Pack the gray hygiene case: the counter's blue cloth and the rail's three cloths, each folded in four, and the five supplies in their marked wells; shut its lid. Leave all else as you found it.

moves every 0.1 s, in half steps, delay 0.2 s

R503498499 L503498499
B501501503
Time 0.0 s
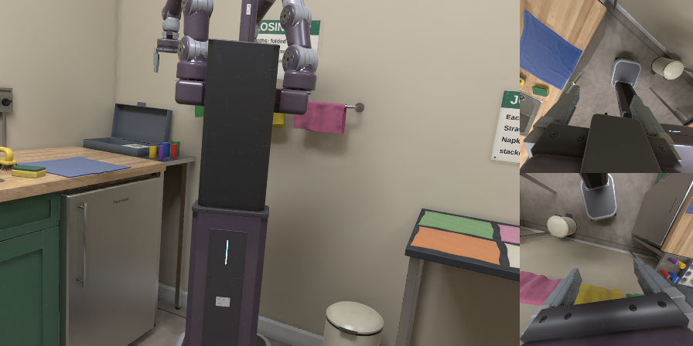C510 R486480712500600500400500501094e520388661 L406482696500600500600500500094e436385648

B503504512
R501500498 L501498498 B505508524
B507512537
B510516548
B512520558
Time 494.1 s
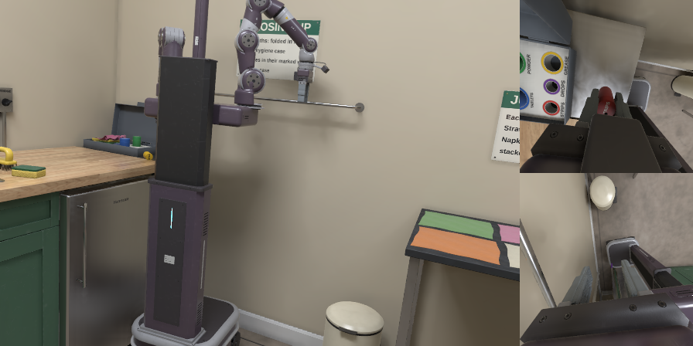C510 R548500709500600500470500405053e492404698 L383562797508598519591500459029e383439770

L451496495
L453498496
L453500496
L451500495
L452500493
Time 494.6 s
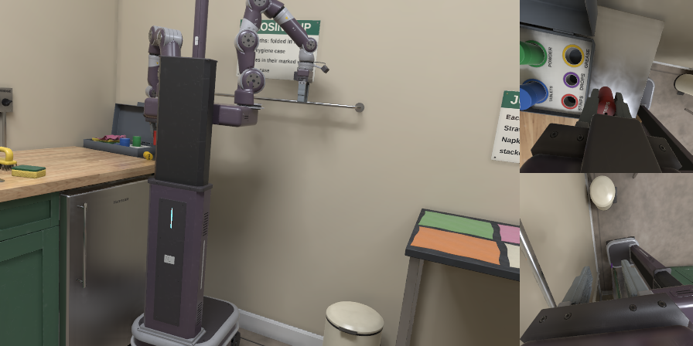C510 R548500709500600500470500405053e492404698 L370562795509598519591500459029e373438771

L452500493
L454500494
Re500502500 L454500494e459500501
L456500493
L458508494
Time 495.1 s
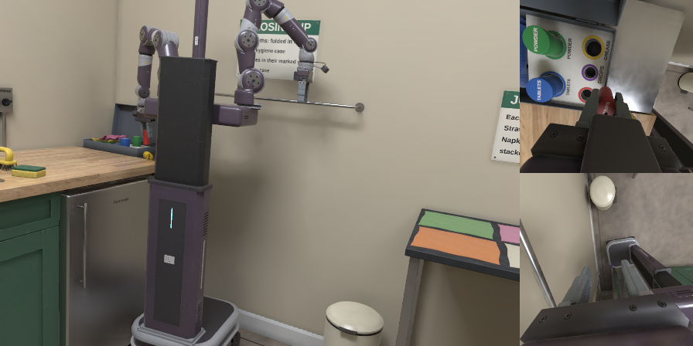C510 R548500709500600500470500405053e492404698 L357562794509598519591500459029e362439770

L462516496500500500500
L471518496
L479516496
L489508499
L496502498
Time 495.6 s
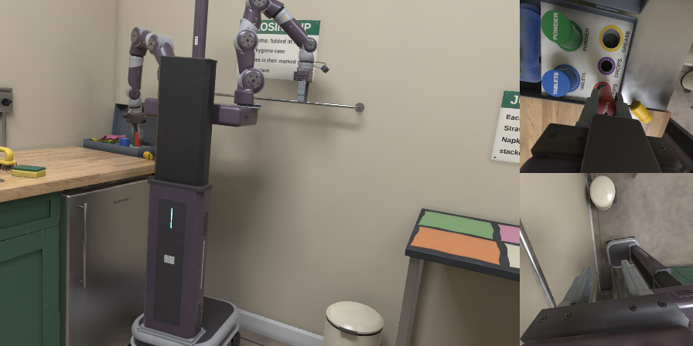C510 R548500709500600500470500405053e492404698 L347566792509598519591500458029e354443770

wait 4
L503498499
hold
hold
hold
L503500499
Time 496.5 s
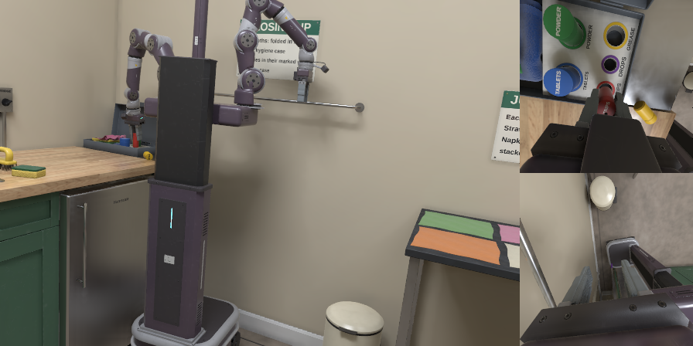C510 R548500709500600500470500405053e492404698 L346567792509598519591500459029e354443770

L504504500
L504506500
L503510499
L503510499
L503510499
L500508500
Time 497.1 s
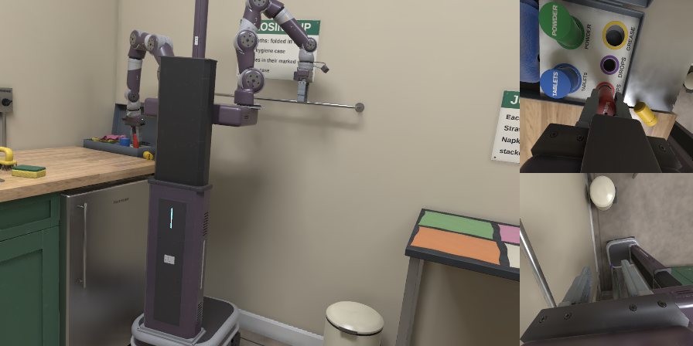C510 R548500709500600500470500405053e492404698 L347569792509598519591500459029e354445770

L500506500
hold
hold
hold
L501502498
L501506498
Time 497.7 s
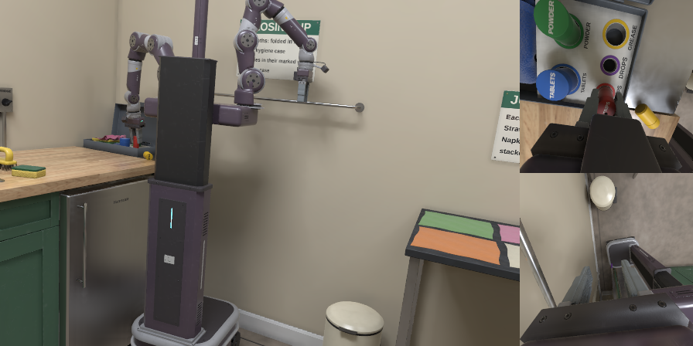C510 R548500709500600500470500405053e492404698 L347570793509598519591500459029e354447770

L503512499
L503514499
L501516498
L501514498
L501512498
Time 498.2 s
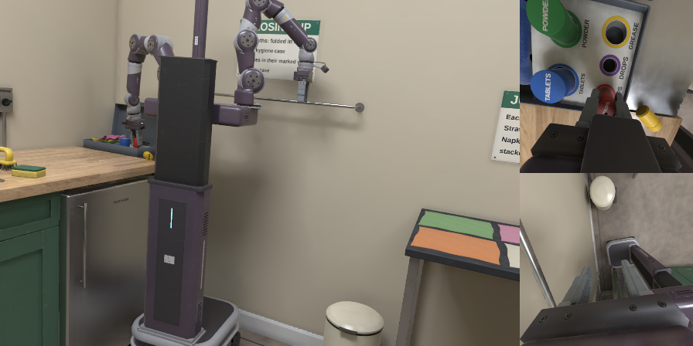C510 R548500709500600500470500405053e492404698 L347574792509598519591500459029e354450771

L500508500
hold
hold
hold
L503502499
hold
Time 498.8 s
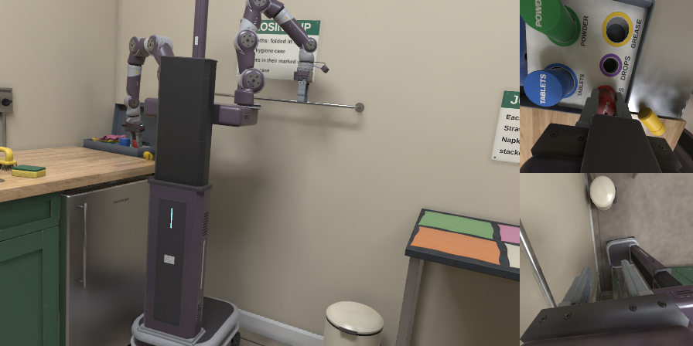C510 R548500709500600500470500405053e492404698 L347576792509598519591500459029e353452771

hold
L501502498500500500513
hold
hold
L502498501
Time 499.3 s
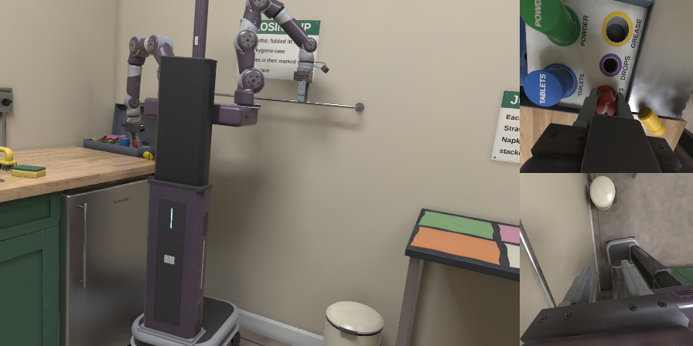C510 R548500709500600500470500405053e492404698 L347576792508598519591500459042e354452771

hold
hold
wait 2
L501486498
L500470496
L498452495
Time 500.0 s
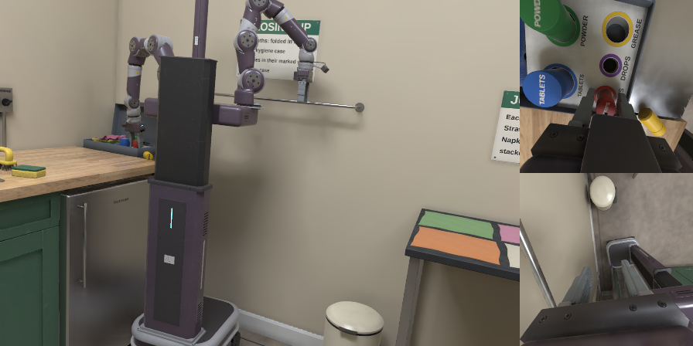C510 R548500709500600500470500405053e492404698 L347576792508598519591500459042e354452771

L497440494500500500503
L497436492500498500500
L499438488498494499504
L506440485495484502500
L514444478490472502504
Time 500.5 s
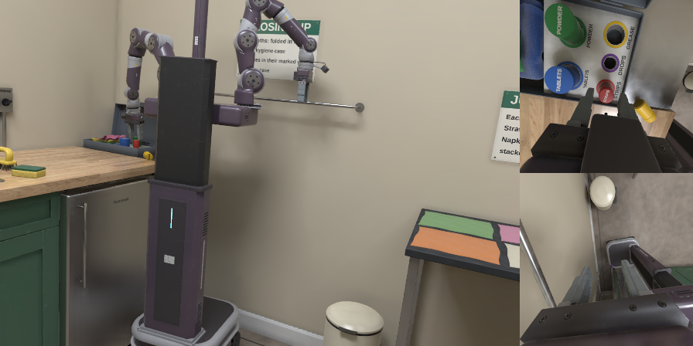C510 R548500709500600500470500405053e492404698 L346562791508598519592501460049e356438767

L524448472490466502500
L531454467489464503503
L534464466489464503500
L534472466488464501500
L533480467489464499500
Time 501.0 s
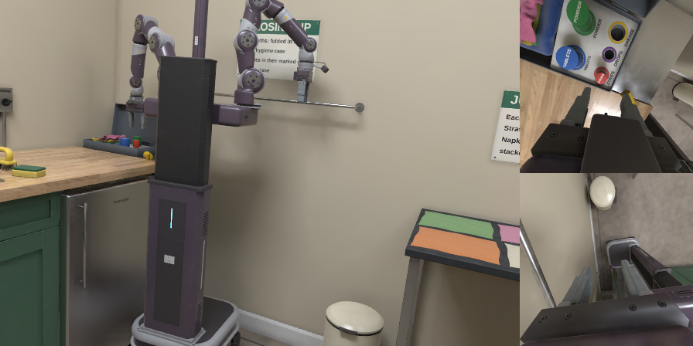C510 R548500709500600500470500405053e492404698 L351549784501599513599501485056e364424764

L532486469489464499503
L532488469489464499500
Re498504499 L534488470490466497500e522488496
L528492476492472498500e523494490
L525496474492476498500
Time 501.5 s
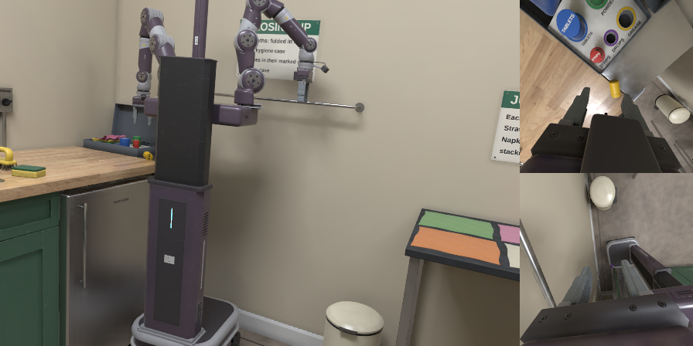C510 R548499709500600500470500405053e492403698 L359544776499600504598500517059e369418764

L512492486496486500500
hold
hold
hold
hold
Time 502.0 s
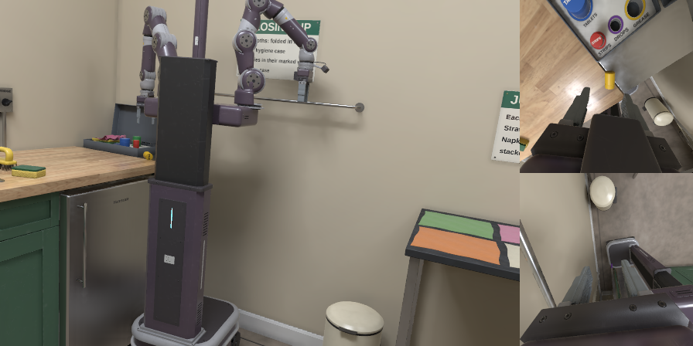C510 R548500708500600500470500405053e491405697 L362544773500600500595500530059e372418762

B500499500
L497498501 B500498500
L495498502 B499496500
L491500504 B499494500
L488500505 B499493500
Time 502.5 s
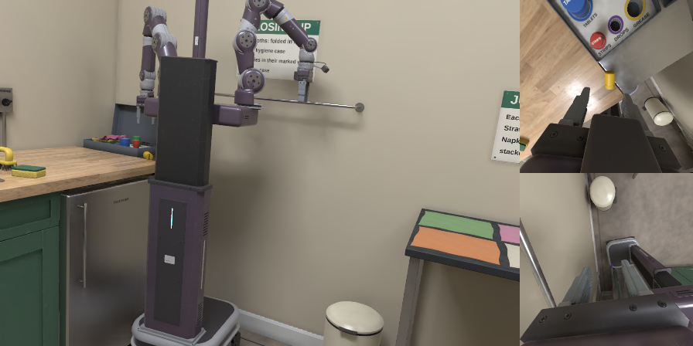C510 R549500708500600500470500405053e492405697 L362544773500600500595500530059e372418762

L486498506500498500500 B499491500
L485498508 B499490500
L481498510500500500500 B499488500
L478498511 B499487500
L476498512 B498486500
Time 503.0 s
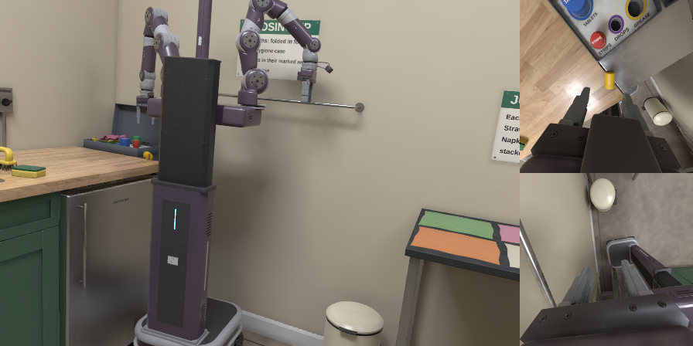C510 R553500706500600500470500405053e496405695 L362544773500600500595500530059e374419760

L474498511 B498486500
L472498510 B498485500
L471500512 B498484500
L470500514 B498483500
L470498514 B498483500
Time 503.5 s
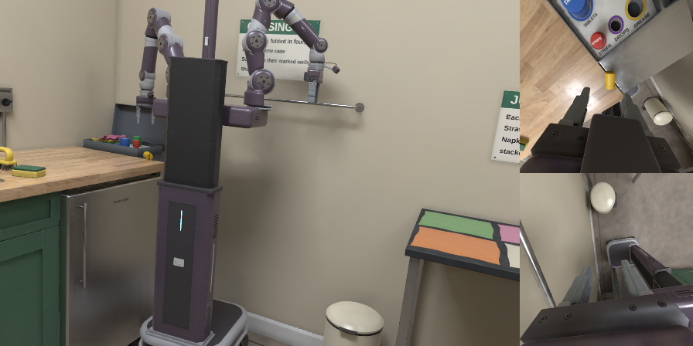C510 R560500703500600500470500405053e503405692 L362544773500600500595500530059e378421757

L470498514 B498483500
L473498513 B498483500
L470500514 B498483500
L470500514 B498483499
L473500513 B498484499
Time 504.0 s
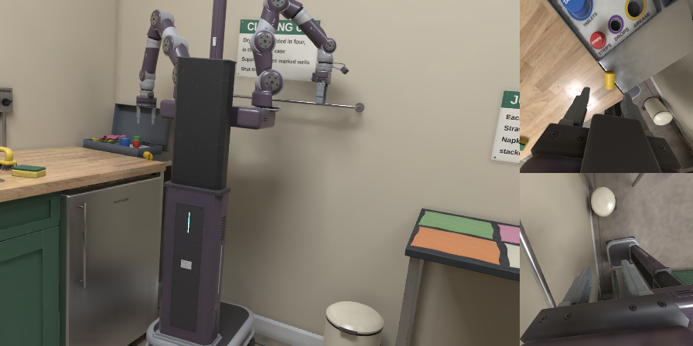C510 R569500699500600500470500405053e512405688 L362544773500600500595500530059e383423754

L474498511 B498485500
L474498511 B498486500
L476498512 B498486500
L478498511 B499487500
L482500509 B499489500
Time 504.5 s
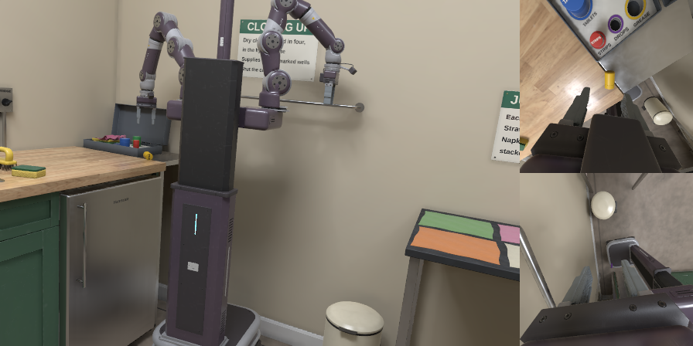C510 R576500696500600500469500405053e519405685 L362544773500600500595500530059e388425751

L485500508 B499491500
L486500506 B499492500
L487498504 B499493500
L491498504 B499494500
L495498502
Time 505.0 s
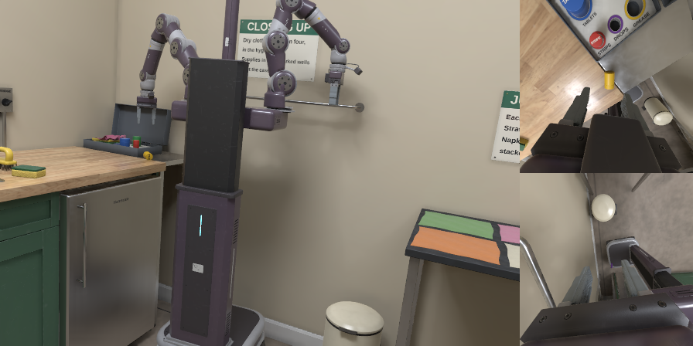C510 R580500694500600500469500405053e523405683 L362544773500600500595500530059e390427750

B500498500
hold
hold
hold
hold
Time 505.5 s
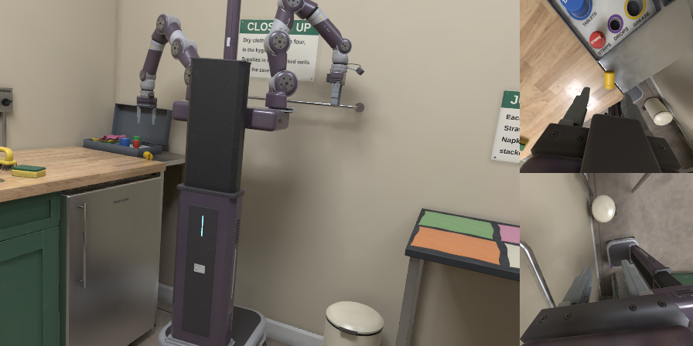C510 R581500693500600500469500405053e524405682 L363544773500600500595500530059e391427749

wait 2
L499500497500496500500
L496506495501490503500
L491514491502480505500
L487522486503470506500
L484528483505462507500
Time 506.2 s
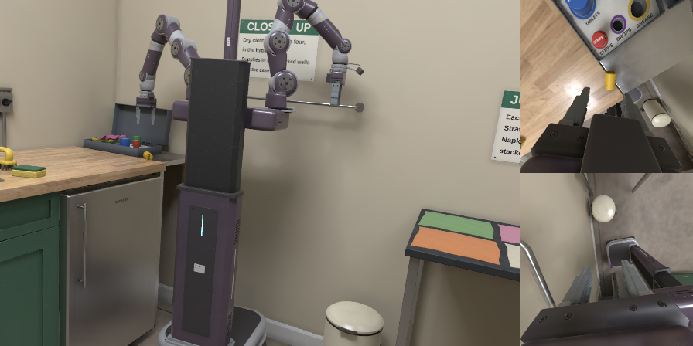C510 R581500693500600500469500405053e524405682 L361545772498600500593501537059e390428749

L482532479509452509500
L479538476512442511500
L480542474515436510500
L484544474518428509500
L488544476523422508500
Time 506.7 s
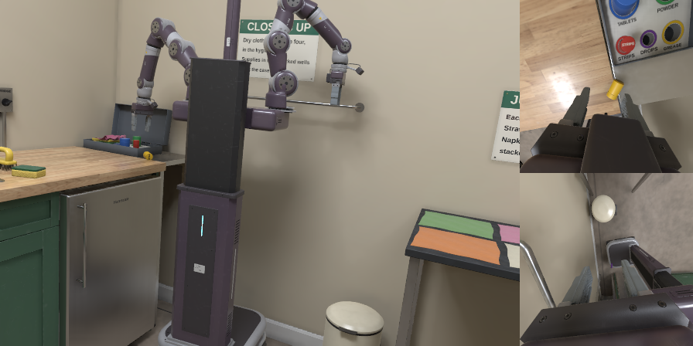C510 R581500693500600500469500405053e524405682 L356555766489599506566502575059e384434748

L492544476529418504500
L499540477534416500500
L510538480539412493500
L515532485544410489500
Re500498500 L522528489549410483500e475544471
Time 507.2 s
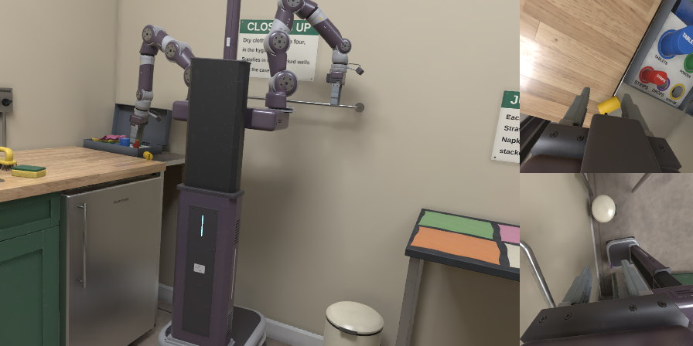C510 R581500693500600500469500405053e524405682 L355567761478595521498479598059e375443745

L529520492552410478500
L533512497553412471500
L536504501553414467500
L537500503554420465500
L535492502553424462500
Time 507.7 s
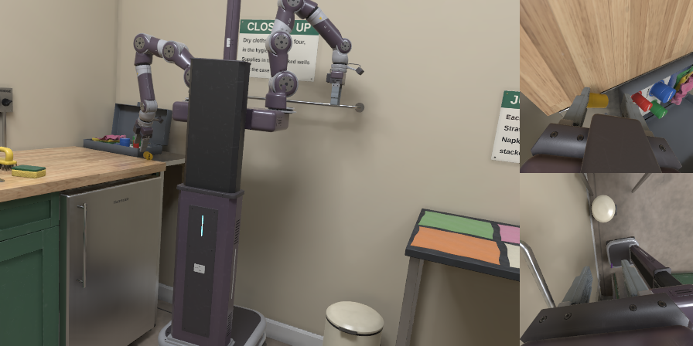C510 R581500693500600500469500405053e524405682 L361572759473586543427452548059e368454738

Re500498500 L532486503552430461500e488536467
Re500496500 L531484505549438462500e493534469
L529482506545446465500e491532475
Re498504499 L523480503539454468500e494528477
L519482503534462473500
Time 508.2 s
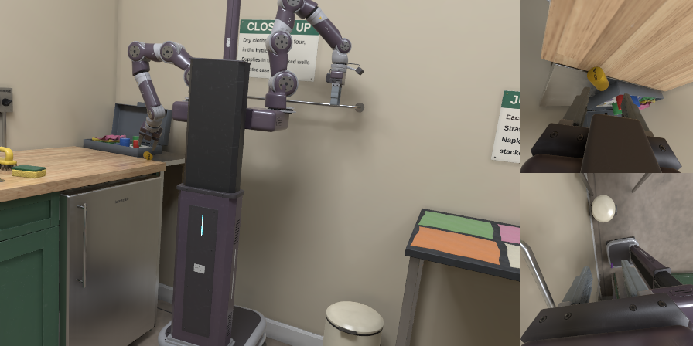C510 R581500693500600500469500405053e524404682 L370569760467572561405476478059e365463731

L514486503527472478500
L510488503519482485500
L506494501509490491500
hold
hold
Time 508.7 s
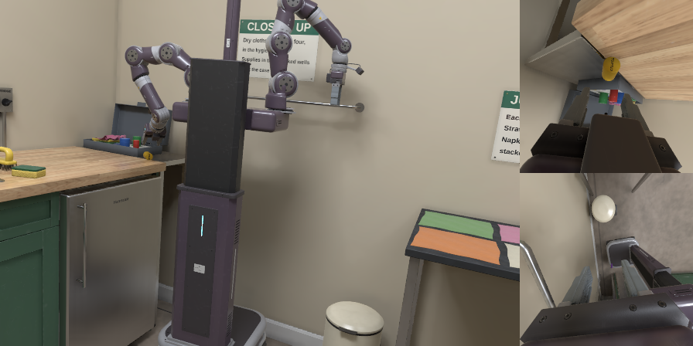C510 R581500693500600500469500405053e524405682 L373566760464564568412500453059e364467727

hold
L499504502
L496510503
L493516505
L492522507
L491524509501500503500
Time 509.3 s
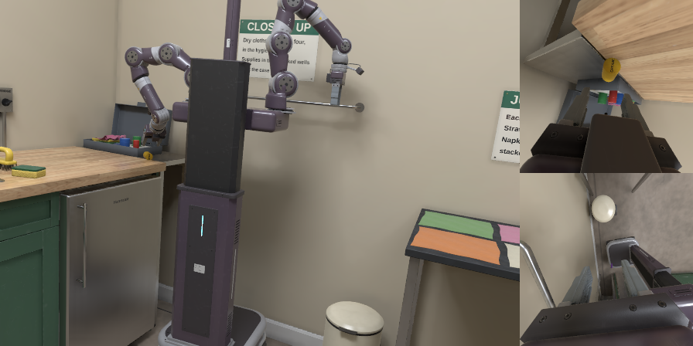C510 R581500693500600500469500405053e524405682 L372568761464564568412500453059e364469728

L493524510
L494524508
L494526508
L495526509
L495526509
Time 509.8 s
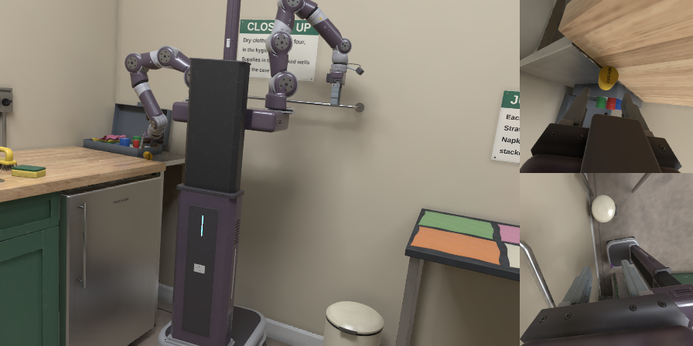C510 R581500693500600500469500405053e524405682 L369575763464564568412500453059e363475731

L495524509
L497524510
L500520509
L499514506
hold
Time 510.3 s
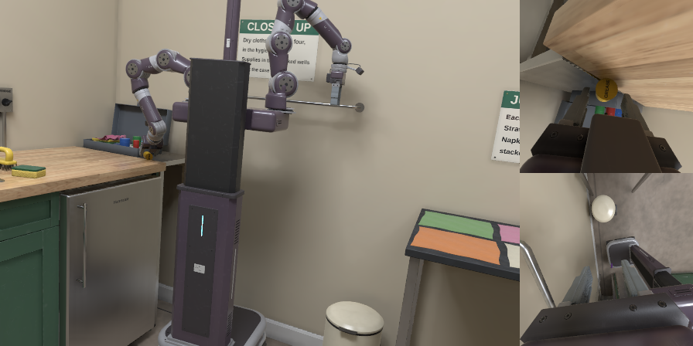C510 R581500693500600500469500405053e524405682 L368581766464564568412500453059e363482734

hold
hold
L502502501
L502504501
L500506500
L500508500
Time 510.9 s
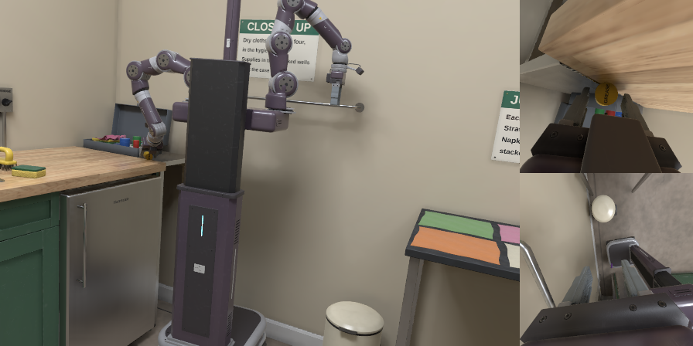C510 R581500693500600500469500405053e524405682 L368583766464564568412500453059e364483735

L502508501
hold
hold
L500500500
hold
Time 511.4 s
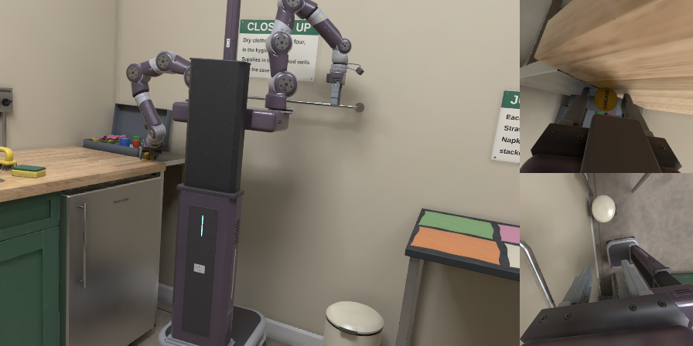C510 R581500693500600500469500405053e524405682 L368585767464564568412500453059e364484735

hold
L503496499500500500495
hold
L502496501500500500495
hold
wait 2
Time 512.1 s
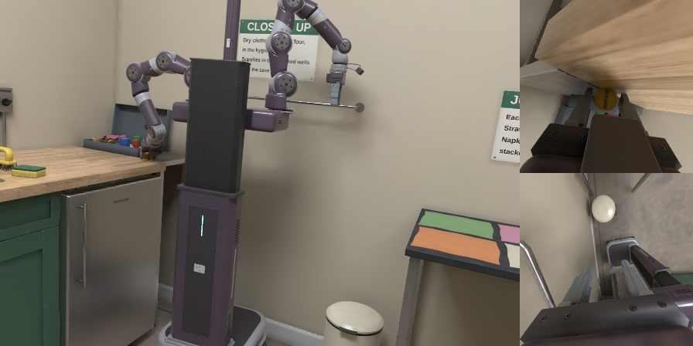C510 R581500693500600500469500405053e524405682 L368584767464564568412500453049e364484735

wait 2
L501500498500500500494
hold
L502498501500500500494
L502498501
L502498501500500500494
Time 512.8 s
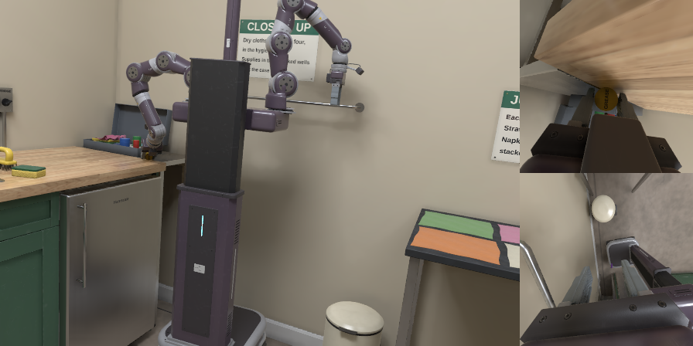C510 R581500693500600500469500405053e524405682 L368584766464564568412500453037e364484735

hold
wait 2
L501498498499500502494
hold
L502498501500500500500
L502498501
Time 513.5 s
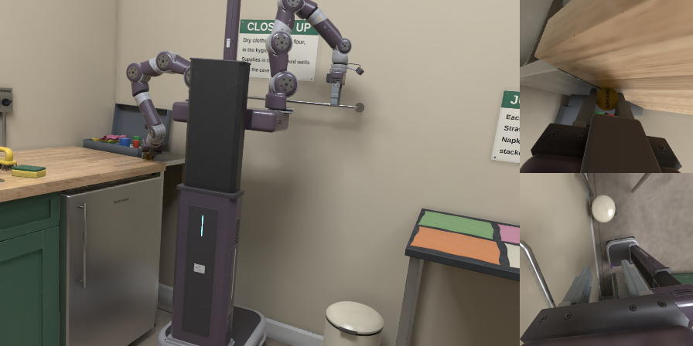C510 R581500693500600500469500405053e524405682 L368584766464564568412499453035e364484735

hold
hold
L503494499
L503490499
L502484501
L502482501
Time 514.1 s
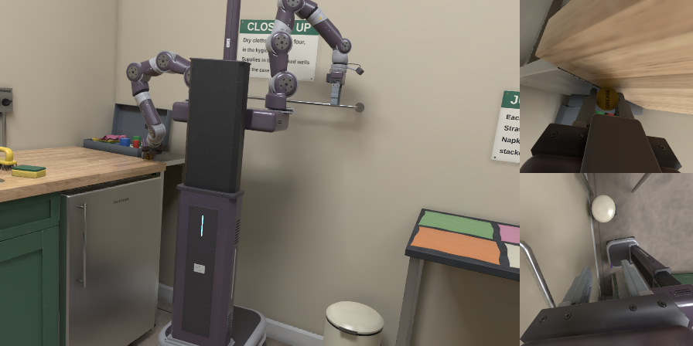C510 R581500693500600500469500405053e524405682 L368583766464564568412499453035e364483735

L500482500
L500484500
L500488500
L503492499
hold
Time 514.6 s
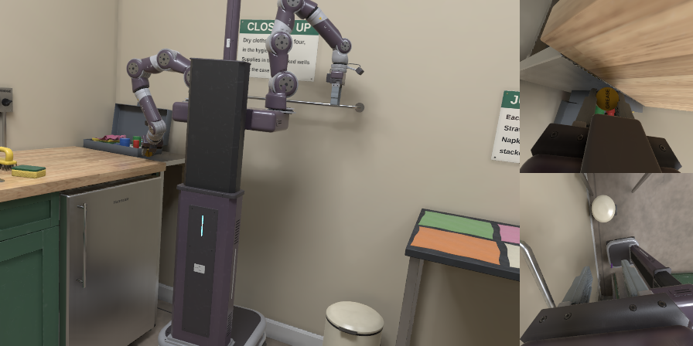C510 R581500693500600500469500405053e524405682 L368580767464564568412499453035e364479735

hold
hold
L501488503
L500474504
L500462504
L501456507
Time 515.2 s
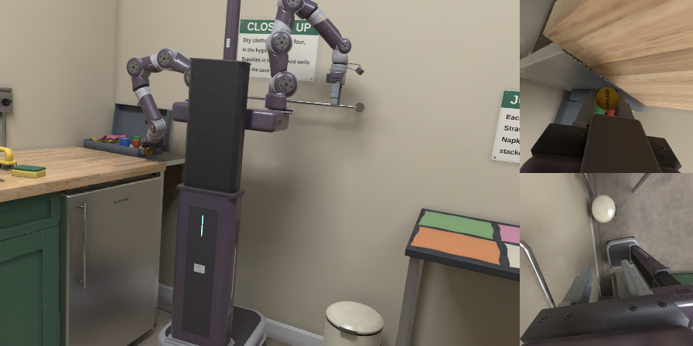C510 R581500693500600500469500405053e524405682 L368577767464564568412499453035e364476735

L501458507497506505500
L500464509494512511500
L500470509491520518500
L502472510489524521500
L503476508488526523500
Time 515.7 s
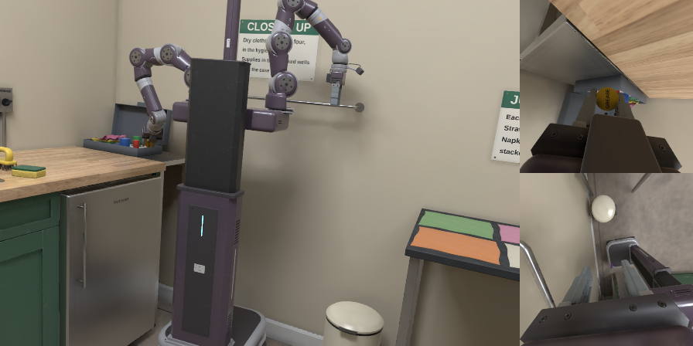C510 R581500693500600500469500405053e524405682 L367567769465564568409491461035e366466737

L503478508487528525500
L503480508487528525500
L502482510487528525500
L502484510488528523500
L502484510488526523500
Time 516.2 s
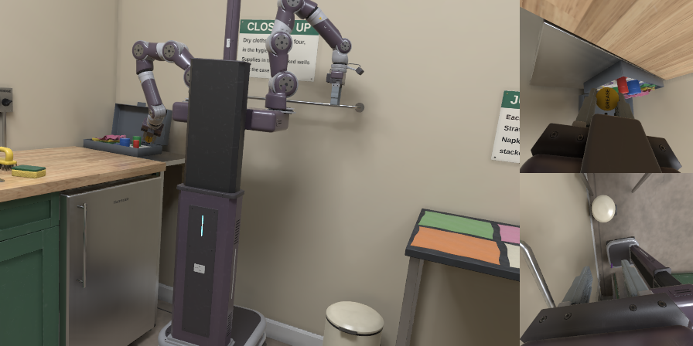C510 R581500693500600500469500405053e524405682 L367562771467565569406467486035e369459738

L501484512487526525500
L502486513487528525500
L502488513488528523500
L502488514488528523500
L502490514488528523500
